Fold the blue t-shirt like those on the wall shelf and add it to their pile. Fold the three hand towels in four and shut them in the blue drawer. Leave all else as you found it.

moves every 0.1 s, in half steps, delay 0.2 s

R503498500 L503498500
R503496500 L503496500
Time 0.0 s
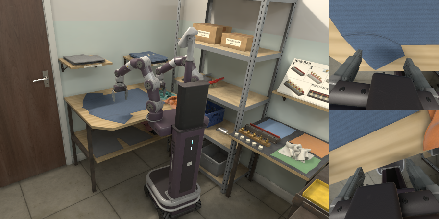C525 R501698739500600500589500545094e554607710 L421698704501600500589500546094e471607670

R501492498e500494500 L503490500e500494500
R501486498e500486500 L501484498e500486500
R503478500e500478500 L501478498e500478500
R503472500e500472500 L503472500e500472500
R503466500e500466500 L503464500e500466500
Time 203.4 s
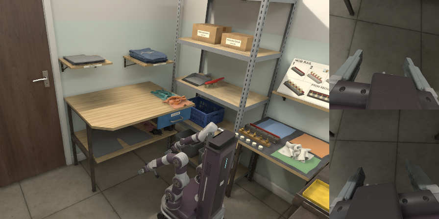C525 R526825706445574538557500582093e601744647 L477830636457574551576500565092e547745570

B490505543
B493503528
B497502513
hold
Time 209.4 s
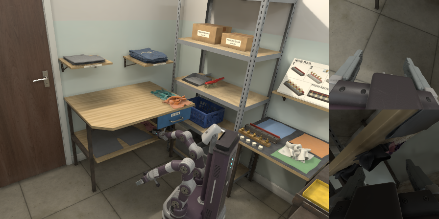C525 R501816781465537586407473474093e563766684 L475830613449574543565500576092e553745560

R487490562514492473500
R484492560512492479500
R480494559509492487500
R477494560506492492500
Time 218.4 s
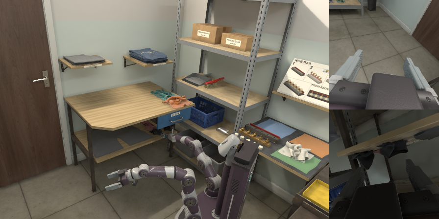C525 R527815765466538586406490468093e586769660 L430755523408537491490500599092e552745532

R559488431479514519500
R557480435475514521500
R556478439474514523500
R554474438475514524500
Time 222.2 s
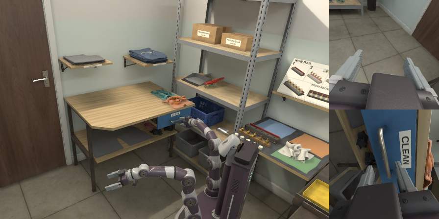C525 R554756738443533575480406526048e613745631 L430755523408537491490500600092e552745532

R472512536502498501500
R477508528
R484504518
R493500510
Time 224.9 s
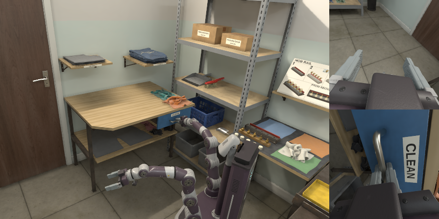C525 R547759747441531574480405524012e608749641 L430755523408537491490500600092e552745532

R525500469
R532500462
R535500458
R533500460499500502500
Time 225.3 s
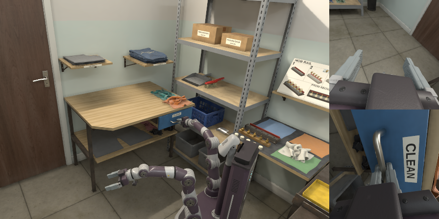C525 R551759741441531575481405524012e611746634 L430755523408537491490500599092e552745532

R532500459
R532502459
R532502459
R532502459
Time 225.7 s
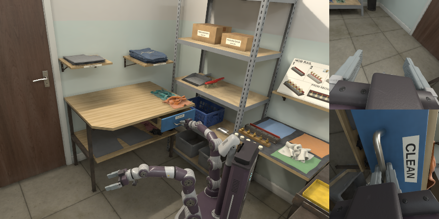C525 R558759733441530575481405524012e616744625 L430755523408537491490500599092e552745532

R532502459
R532502459
R531502460
R531502460
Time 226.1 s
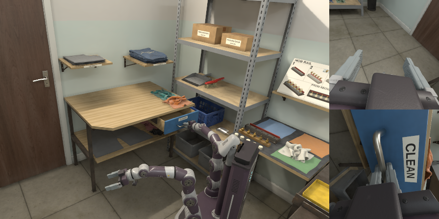C525 R565759724441530575481405524012e620743615 L430755523408537491490500599092e552745532

R532502459
R532502459
R532502459
R531502460
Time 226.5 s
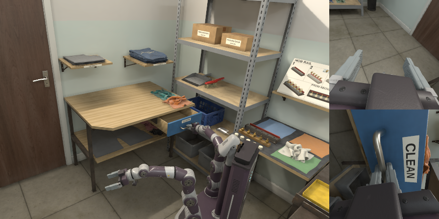C525 R571759716441530575481405524012e622743605 L430755523408537491490500599092e552745532

R531502460
R531502460500502500500
R531502460
R530502462
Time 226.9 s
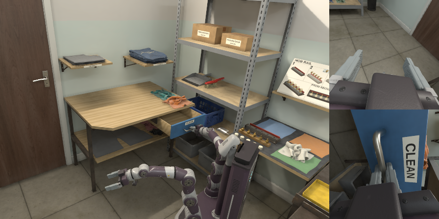C525 R578759707441530575481405524012e623745596 L430755523408537491490500599092e552745532

R525502469
R516502477
R508502489
hold
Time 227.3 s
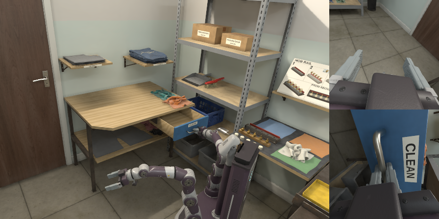C525 R583759701441530575481405524012e621746589 L430755523408537491490500599092e552745532

hold
R500502500497502500510
R501502498497502500521
R505496496
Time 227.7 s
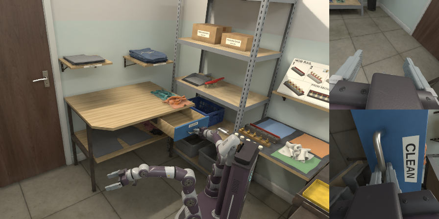C525 R584759700441531575481405524022e621747588 L430755523408537491490500600092e552745532

R507494493499500502515
R512490487495502504500
R519486477491504506509
R526476467489506509500
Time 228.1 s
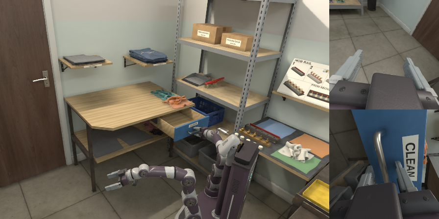C525 R585759698441531575483405526048e621747587 L430755523408537491490500600092e552745532

R532474462485506511503
R529478467485504511500
R520486475490504507500
R509492487495502504500
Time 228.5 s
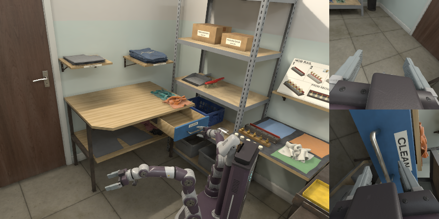C525 R591754691442534574491407536060e616749582 L430755523408537491490500599092e552745532

hold
hold
hold
hold
hold
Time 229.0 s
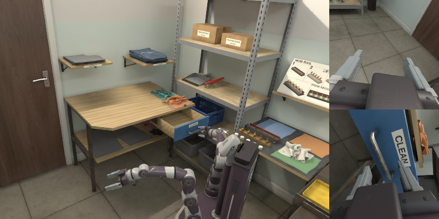C525 R592753689442535574493408538060e615750581 L430755523408537491490500600092e552745532

hold
R502494501 L500492500
R502486501e500488500 L500486500e500486500
R500480500e501478498 L502478501e500476500
R500474500e500470497 L502472501e502470501
R500468500e501468498 L502466501e500468500
R502460501e500462500 L500460500e500462500
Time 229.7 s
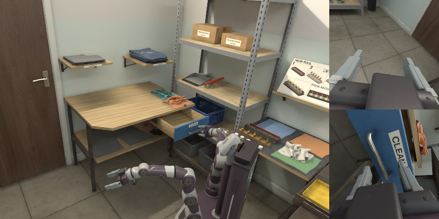C525 R592750689442535574493408538060e615746581 L430752523408537491490500600092e552741532

R502456501e500458500 L500454500e500458500
R500450500e500456500 L500448500e498456499
R500446500e500456500 L503446500e498456499
R502448501e500456500 L502448501e500458500
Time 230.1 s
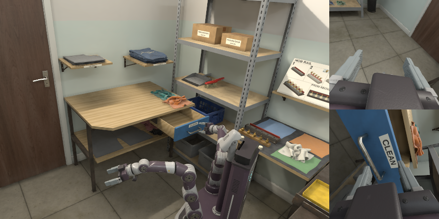C525 R592741689442535574493408538060e615737581 L430743523408537491490500600092e552732532

R502456501e500458500 L500456500e500458500
R500460500e500460497 L500458500e500458500
R500458500e500460497 L500456500e500458500
R502458501e500458500 L502456501e500458500
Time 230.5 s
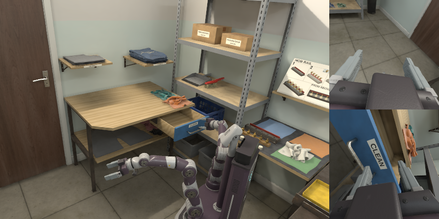C525 R592731689442535574493408538060e615728582 L430733523408537491490500600092e552723532

R502460501e500458500 L502460501e500458500
R502458501e498458499 L502458501e500458500
R500458500e500458497 L500458500e500458500
R500456500e501458498 L500454500e500458500
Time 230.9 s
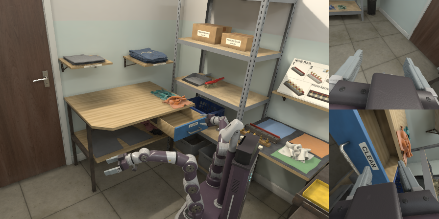C525 R592722689442535574493408538060e615719582 L430724523408537491490500600092e552715532

R500458500e500460500 L501456498e500458500
R502458501e498458499 L502456501e500458500
R502460501e498458499 L502458501e500458500
R501460498e500460497 L500460500e500458500
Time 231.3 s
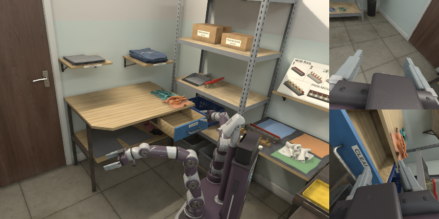C525 R592713689442535574493408538060e615711582 L430715523408537491490500600092e552706532

R500456500e500458500 L500454500e500458500
R502456501e500458500 L502454501e500458500
R502456501e500458500 L502456501e500458500
R502458501e500458500 L500458500e500458500
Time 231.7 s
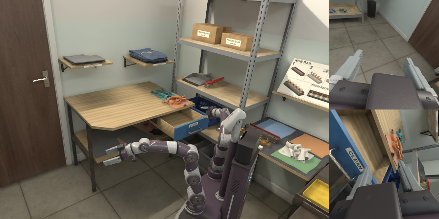C525 R592704689442535574493408538060e615702582 L430706523408537491490500600092e552697532

R502460501e501458498 L501458498e500458500
R502460501e501458498 L503458500e500458500
R500458500e501458498 L502458501e500458500
R500456500e501460498 L502456501e500458500
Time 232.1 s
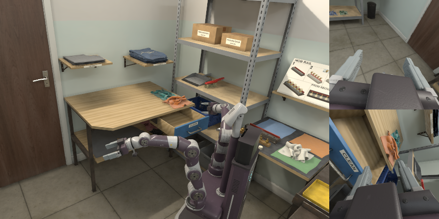C525 R592696689442535574493408538060e615693582 L430698523408537491490500600092e552688532

R500456500e500458500 L500456500e500458500
R502460501e498458499 L500458500e500458500
R502458501e498458499 L500456500e500458500
R502456501e500458500 L502454501e500458500
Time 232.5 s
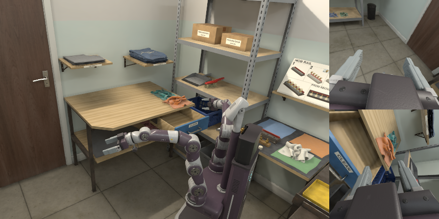C525 R592687689442535574493408538060e615684582 L430689523408537491490500600092e552679532

R502458501e501460498 L502458501e500458500
R500458500e500458497 L502458501e500458500
R500458500e500458500 L502454501e500458500
R501458498e498458499 L502456501e500458500
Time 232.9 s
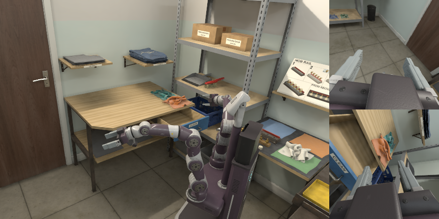C525 R592678689442535574493408538060e615675582 L430680523408537491490500600092e552670532

R502458501e498458499 L502456501e500458500
R502456501e500458500 L500458500e500458500
R502456501e500458500 L500456500e500458500
R502458501e500458500 L503456500e500458500
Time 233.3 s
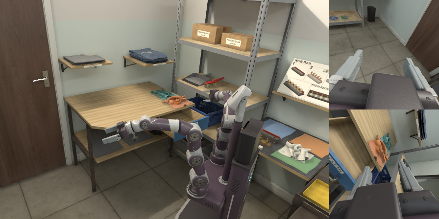C525 R592669689442535574493408538060e615666582 L430671523408537491490500600092e552661532

R502458501e501460498 L503456500e500458500
R502458501e500460497 L500458500e500458500
R500462500e500458497 L500460500e500458500
R500468500e500460497 L502466501e503458500
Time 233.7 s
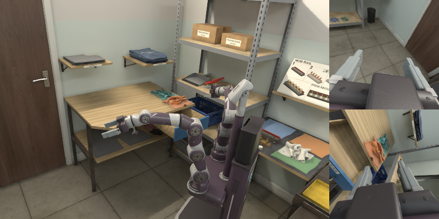C525 R592660689442535574493408538060e615658582 L430662523408537491490500600092e552652532

R501474498e500466497 L502474501e503464500
R502482501e500476497 L502480501e502476501
R502490501e500488500 L500488500e500488500
hold
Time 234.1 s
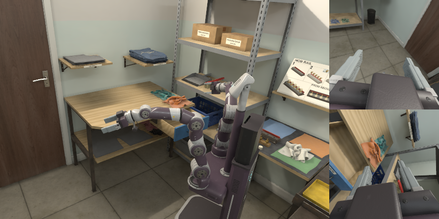C525 R592654689442535574493408538060e615650581 L430656523408537491490500600092e552645532

R502496501 L502496501
hold
hold
hold
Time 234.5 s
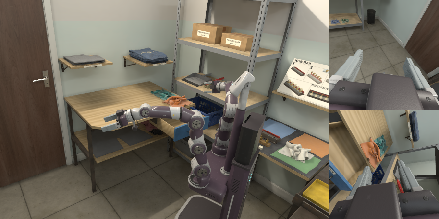C525 R592653689442535574493408538060e615650581 L430655523408537491490500600092e552645532

R500506503495506504500
R499516504488512506505
R498524503481516509500
R497528505477520511500
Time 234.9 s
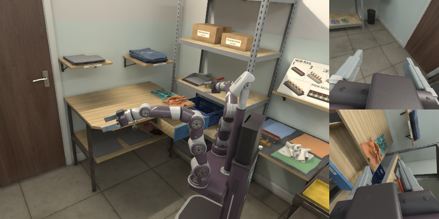C525 R592655690444536574496409542065e616650581 L430655523408537491490500600092e552645532

R497530505473522513500
R498532506473522513505
R498532506476522513500
R495532507476522513503
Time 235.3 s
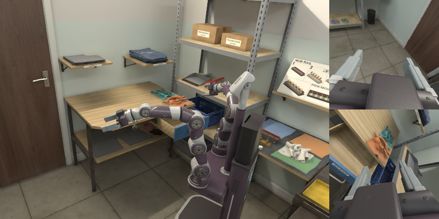C525 R591661691452545575512418556070e621650580 L430655523408537491490500600092e552645532

R497532505475522511500
R497534505473522513503
R497534505473522513500
R495532504475522511503
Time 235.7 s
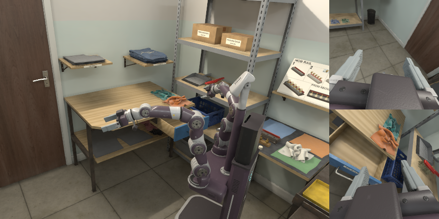C525 R590668692459554573529431567076e626649583 L430655523408537491490500600092e552645532

R495532504475522511500
R495532504473522513500
R497532505475522514500
R495532504476520513505
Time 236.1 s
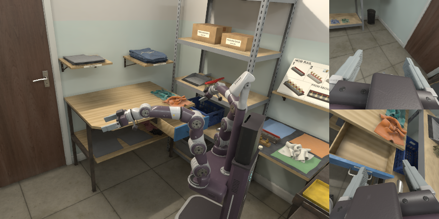C525 R589675693465564568545448572079e627647588 L430655523408537491490500600092e552645532

R495534504475520511500
R493532503473522513503
R493532503473522513500
R496530502476522513503
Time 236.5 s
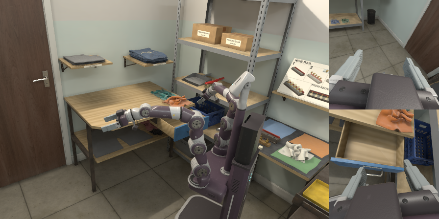C525 R587682693469573561561466572087e627645593 L430655523408537491490500600092e552645532

R496532502476520513500
R493532503476520513503
R493532503475522511500
R493530503476522513500
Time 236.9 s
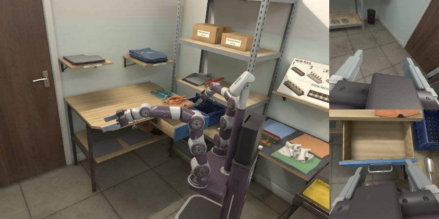C525 R586689694471581552574485566093e625644599 L430655523408537491490500600092e552645532

R494524501480516510500
R497516500487510508500
R500506500493506503500
R500500500497502500500
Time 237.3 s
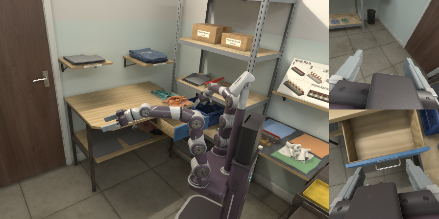C525 R584695694471585543582499557093e623643604 L430655523408537491490500600092e552645532

hold
hold
hold
R503494500 L503494500
R503486500e501488498 L501486498e500488500
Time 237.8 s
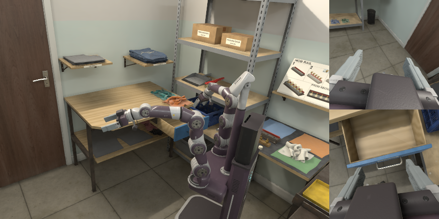C525 R584695694471586542583500556093e623643605 L430655523408537491490500600092e552645532

R501476498e501476498 L500476500e500476500
R500468500e500464500 L500466500e500464500
R500460500e500460500 L502458501e500460500
R502452501e500458500 L503450500e500458500
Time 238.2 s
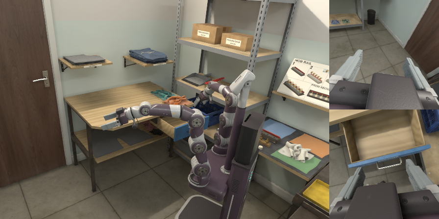C525 R584690694471586543583500556093e623639604 L430650523408537491490500600092e552640532

R503448500e500458500 L503446500e498458499
R503450500e500458500 L501448498e498458499
R500454500e500458500 L500454500e500458500
R500458500e500458500 L502458501e500458500
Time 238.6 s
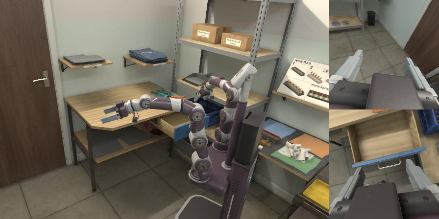C525 R585680694471586543583500556093e623630604 L430640523408537491490500600092e552631532

R500458500e500458500 L502456501e500458500
R503458500e501458498 L501456498e500458500
R503458500e501458498 L501456498e500458500
R503458500e500458500 L503458500e500458500
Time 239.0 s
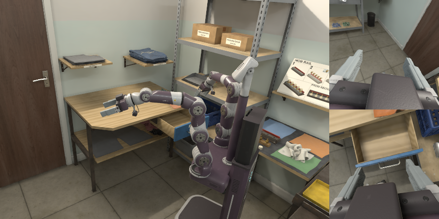C525 R584671694471586543583500556093e623621605 L430631523408537491490500600092e552623532

R500456500e500458500 L502456501e500458500
R500456500e500458500 L502458501e500458500
R500460500e500458500 L503458500e500458500
R503458500e501458498 L501456498e500458500
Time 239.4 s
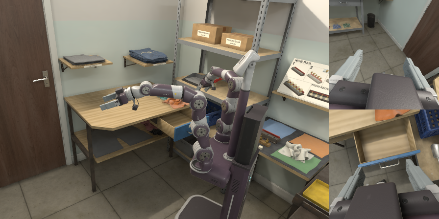C525 R584662694471586542583500556093e623612605 L430622523408537491490500600092e552614532

R503458500e500458500 L501456498e500458500
R502456501e500458500 L502456501e500458500
R500460500e500458500 L502458501e500460500
R501458498e501458498 L500458500e500460500
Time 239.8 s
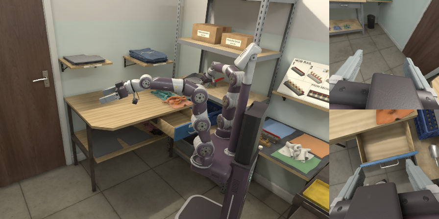C525 R584653694471586543583500556093e623603605 L430613523408537491490500600092e552605532

R501456498e501458498 L501458498e500458500
R502458501e500458500 L503458500e502458501
R502458501e500458500 L503456500e500458500
R502458501e500458500 L502458501e500458500
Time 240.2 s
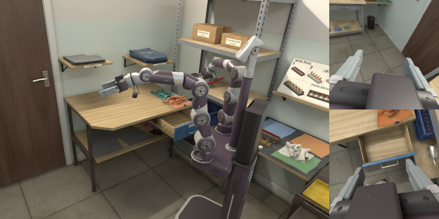C525 R584644694471586543583500556093e623595605 L430604523408537491490500600092e552596532

R501456498e501458498 L503456500e500456500
R501456498e501458498 L503454500e500458500
R503458500e500458500 L501456498e500458500
R502464501e500458500 L500464500e500458500
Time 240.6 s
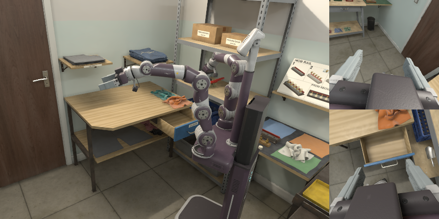C525 R584636694471586543583500556093e623586604 L430596523408537491490500600092e552587532

R502474501e500462500 L502474501e503460500
R500484500e500476500 L502482501e503474500
R503492500
hold
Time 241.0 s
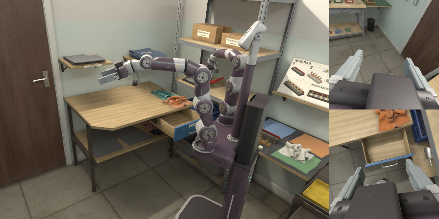C525 R584630694471586543583500556093e623578605 L430590523408537491490500600092e552580532

hold
R500498500
R500498500
B500500501
B504500506
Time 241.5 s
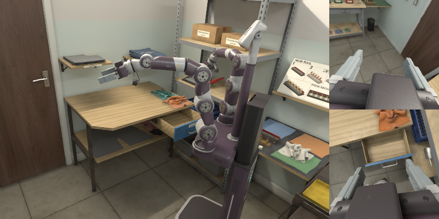C525 R584630694471586543583500556093e623578605 L430590523408537491490500600092e552580532

B510500516
B518499527
B525499538
B532500548
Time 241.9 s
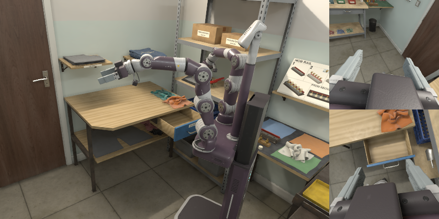C525 R577630695469586541580500560093e618578607 L430590517408537487486499599092e550580532

B537500557
B542500565
B546501572
B550502577
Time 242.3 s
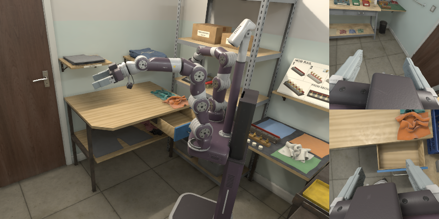C525 R543630696463586536570500572093e598578616 L426590497411537472470500595092e544580531

B552501580
B553501582
B553501582
B553501581
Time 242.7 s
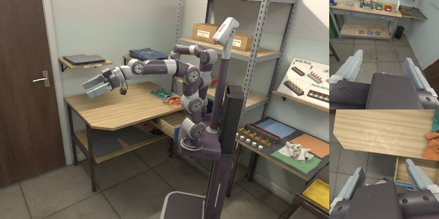C525 R495630689456586526551500586093e568578623 L427590468420537453449500586092e534580528

B551501578
B548501574
B544501567
B539500560
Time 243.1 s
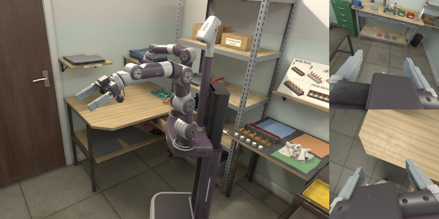C525 R451630670451586516531500595093e537578623 L435590440433537436431500572092e526580522

B534500552
B527500543
B521500533
B514500521
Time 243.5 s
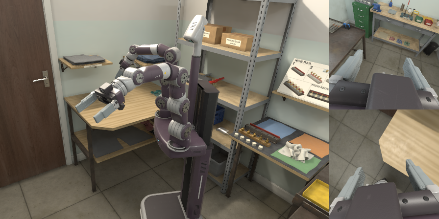C525 R424630651450586508515500599093e516578619 L444590422444537426420500561092e521580518

B507500510
hold
hold
hold
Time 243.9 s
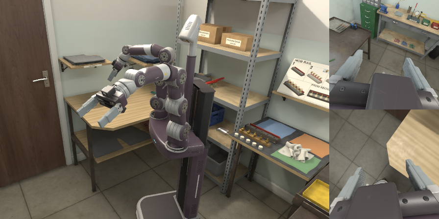C525 R418630646449586506511500599093e511578617 L447590417447537424418500557092e520580516

L500500500
hold
hold
hold
